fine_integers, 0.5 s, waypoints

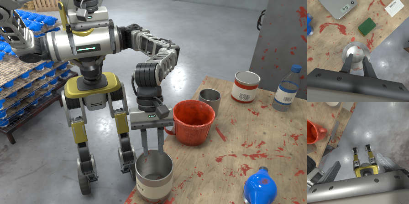R 341 20 347, 0 0 -100, 0 -100 0, 110. L 663 117 173, 39 -7 -92, -17 -99 0, 30. Camera 1076 -15 676, -75 24 -61, 31 95 0
34083,2010,34741,31416,6,6,11000,66258,11718,17309,30319,-2633,6314,3025

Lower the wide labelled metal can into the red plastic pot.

34082,2017,34740,31419,11,3,11000,67081,11745,12528,30309,-2646,6333,3025
